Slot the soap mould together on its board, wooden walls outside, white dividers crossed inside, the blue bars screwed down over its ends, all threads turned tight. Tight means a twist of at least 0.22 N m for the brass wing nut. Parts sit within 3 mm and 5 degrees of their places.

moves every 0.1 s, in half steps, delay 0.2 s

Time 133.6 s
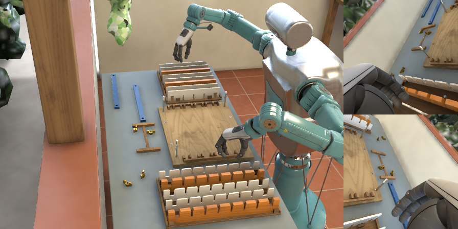C534 R517725714500600499434499425026t515526625i524566626m506567625e582702776 L554725533500600500590500457031t515477625i524431626m506430625e641701516

R494536587500458500500t501508498i499496499m500496499 L494530470500538500500t500499500i500501500m500501500
R494536587500458500500t500501500i500499500m500499500 L494530470500538500500i500498500m500499500
R494536587502460500500t500505499i500498499m500497499e494498499 L492530470498538500500t500502500e467490501
R494536585502460500500t499498501i500502500m500501500e485500493 L492530470498538500500e462486504
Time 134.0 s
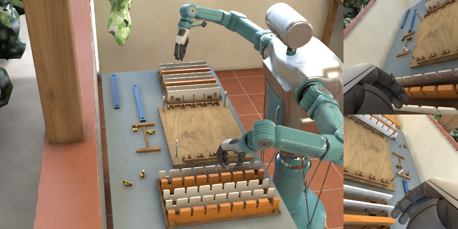C534 R516732733500600499459499409016t516531623i523562625m506563625e587704779 L553731527500600501575501434025t515473624i524434625m506433625e638701516

R494534585502460500500 L494530470500538500500
R494538585502458500500 L494530470500538500500
R494538585502460500500m500501501 L492532470498538500500
R493540580502462500500 L492532470498538500500
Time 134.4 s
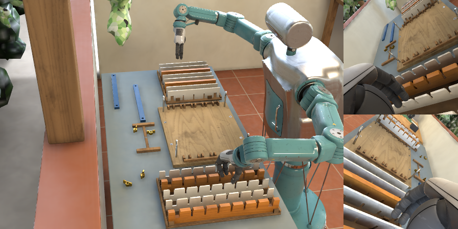C534 R515741753500600499491499400018t515530624i523563625m506564625e582705776 L551739519500600501551501414028t515474624i524431625m506432625e627699517

R495542564502468498500 L494532472498536500500
R496542546502476498500 L494534472500534500500
R499534526504486501500 L494536478500526500500
R499526512 L497536485498518500500
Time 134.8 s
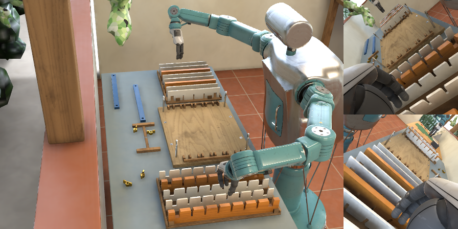C534 R514749767500600499514498401019t515530624i523563625m506564626e572707770 L550746513500600501526501403028t515474624i524431625m506431625e614699520

R501514504 L500530492498512500500
R500506502 L499524496
hold
L500504500
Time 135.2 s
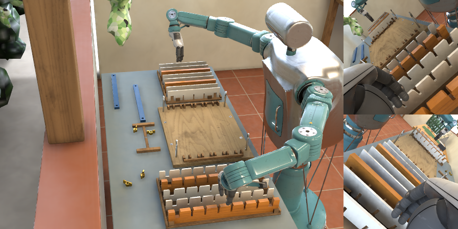C534 R514753769500600500517500401019t515530624i523563625m506564626e571708769 L549752511500600500517500401028t515474624i524431625m506431625e609701522

hold
hold
hold
L500510500
L500522500
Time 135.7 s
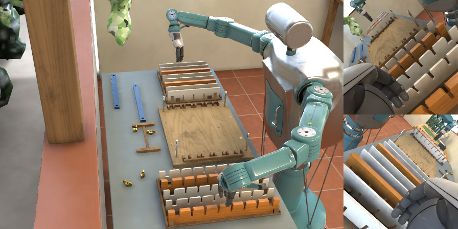C534 R514753769500600500517500401019t515530624i523563625m506564626e571708769 L549753511500600500517500401028t515474624i524431625m506431625e609702522

L498536500
L498544500t500498500i500501500m500503500e495510503
L500542500t500495500i500503500m500505500
L500532500
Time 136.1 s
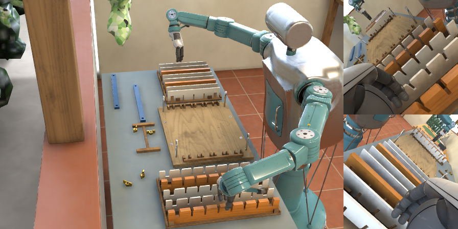C534 R514753769500600500517500401019t515530624i523563625m506564626e571708769 L549758511500600500517500401028t515474624i524431625m506432625e609704522

L500518500t500496500i500503500m500505500
Lt500497500i500503500m500505500
Lt500497500i500503500m500505500
Lt500497500i500503500m500505500
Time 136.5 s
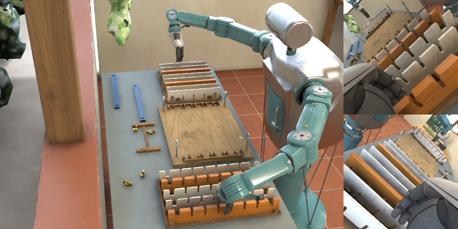C534 R514753769500600500517500401019t515530624i523563625m506564626e571708769 L549764511500600500517500401017t515469624i524435625m506439625e608705522

Lt500497500i500504500m500500499
Lt500501500m500499499
Li500504500
Li500504500
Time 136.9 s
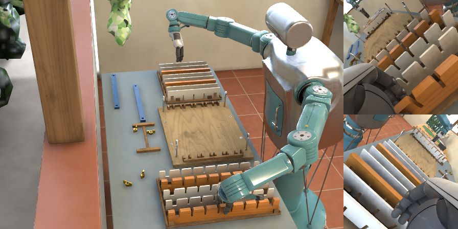C534 R514753769500600500517500401019t515530624i523563625m506564626e571708769 L549764511500600500517500401013t515467624i524439625m506440625e608705522

Lt500499500i500499500
L500496500t500491498i499502499m500503499
L500486500t501483495i499506498m500507498
L500466500t502480493i499509497m500509496
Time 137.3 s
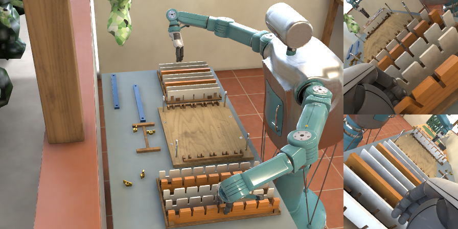C534 R514753769500600500517500401019t515530624i523563625m506564626e571708769 L549764511500600500517500401012t515467624i524440625m506440625e608705522

L500440500i499510496
L496418507500498502500t502482493i498511496m499510495
L490408518500492500500m499510496
L482414537500482500500i498509497
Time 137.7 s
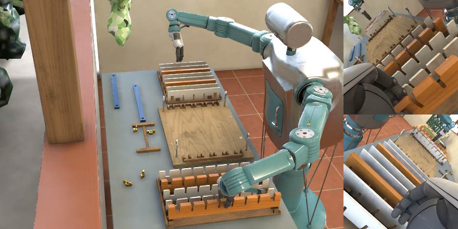C534 R514753769500600500517500401019t515530624i523563625m506564626e571708769 L549752512500600500517500402009t515465624i524441625m506441625e609701522

L473428560500472500500e528468492
L467450577502466498500
L464470591502464498500
L461488596502462500500
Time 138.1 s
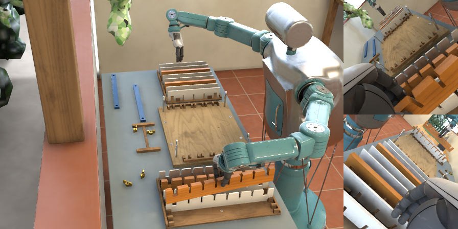C534 R514753769500600500517500401019t515530624i523563625m506564626e571708769 L544738521500600499532499405009t515465624i524441625m506441625e613697521

L460494602502460500500
Re500500502 L462496602502460500500e502488500
L460498602502462500500e491482504
L460500602502462500500e482482508
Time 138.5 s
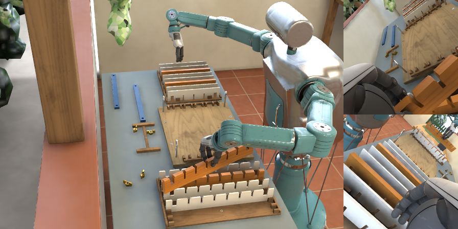C534 R514753769500600500517500401019t515530624i523563625m506564626e571708769 L537736541501600500557499418008t516465624i524441625m506441625e617695520

L460500604502460500500e472478515
L463500605502460500500e463470521
L465500605502462500500e453464529
L467500606502462500500e447460536
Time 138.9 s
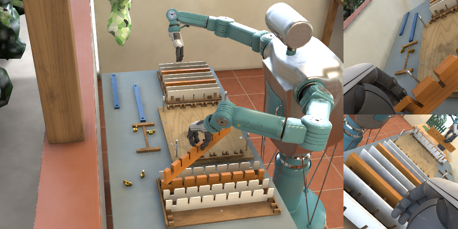C534 R514753769500600500517500401019t515530624i523563625m506564626e571708769 L528736563502600501578499437008t516465624i524441625m506441625e613691522

L471500606502462500500e443454545
L475498607502460502500
L475500607500460500500
L473500607502460500500
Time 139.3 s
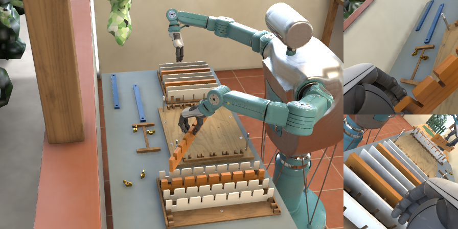C534 R514753769500600500517500401019t515530624i523563625m506564626e571708769 L521736588501600502593500464008t516465624i524441625m506441625e599680532

L473500607502460500500e432460588
L476500605502460500500e433464602
L478500606502462500500e438474608
L479512598502464500500e447486603
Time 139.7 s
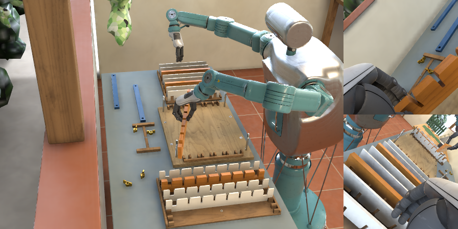C534 R514753769500600500517500401019t515530624i523563625m506564626e571708769 L516736607501600503599499489008t516465624i524441625m506441625e588673545

L483528582502470502500
L490546559500478502500
L495562532500488500500e466542534
L498560512500494500500e474550505
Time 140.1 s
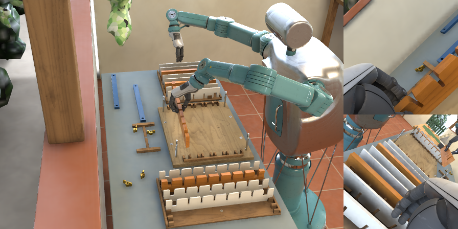C534 R514753769500600500517500401019t515530624i523563625m506564626e571708769 L512740627500600503599500513008t516465624i524441625m506441625e576670567

L500546502e484536499
L500526502e494516501
L502510502
L500502500
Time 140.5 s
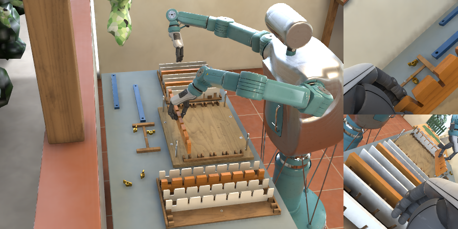C534 R514753769500600500517500401019t515530624i523563625m506564626e571708769 L512751629500600503599500517008t516465624i524441625m506441625e571678571

hold
hold
L500500498502502502500
L502502498501504504500
